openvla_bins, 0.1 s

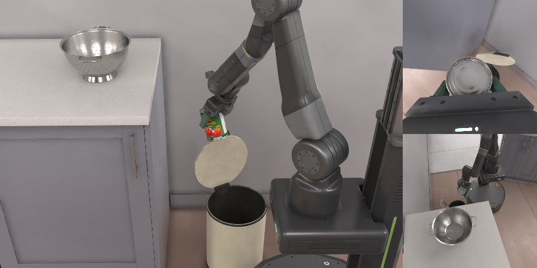R 34 -50 1783, -31 59 75, 69 -40 60, 74. Camera 1726, -1 -84 -55

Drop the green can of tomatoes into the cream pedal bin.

134 139 142 123 134 127 149
